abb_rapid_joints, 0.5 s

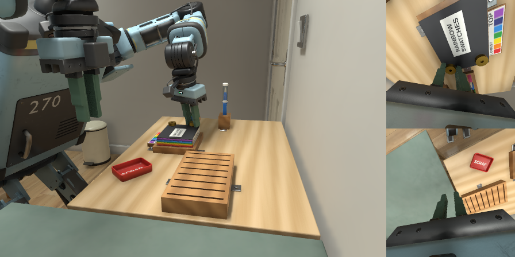R joints 148 48 -96 120 -67 93 -110, 414 -197 199, 0 1 -100, -2 100 1, 17. L joints 147 39 -120 125 93 -78 150, 427 202 63, 8 18 -98, -93 37 -1, 24. Torso joints 358. Base. Camera 755 -526 320, -39 86 -33, 91 40 -2
T_ROB_R: MoveAbsJ [147.6,48.4,-96.0,120.0,-67.0,92.9,-109.6], vmax, fine, tool0;
T_ROB_R: g_MoveTo 17.2;
T_ROB_L: MoveAbsJ [146.7,38.7,-120.3,125.2,93.0,-77.7,149.8], vmax, fine, tool0;
T_ROB_L: g_MoveTo 24.0;
Set_torso [357.8];
Set_base [0.0,0.0,0.0];

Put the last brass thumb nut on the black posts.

T_ROB_R: MoveAbsJ [147.6,48.3,-96.0,120.0,-67.0,92.9,-109.5], vmax, fine, tool0;
T_ROB_L: MoveAbsJ [146.5,39.3,-120.4,125.8,92.4,-77.6,150.0], vmax, fine, tool0;
T_ROB_L: g_MoveTo 10.6;
Set_base [0.1,0.0,0.0];
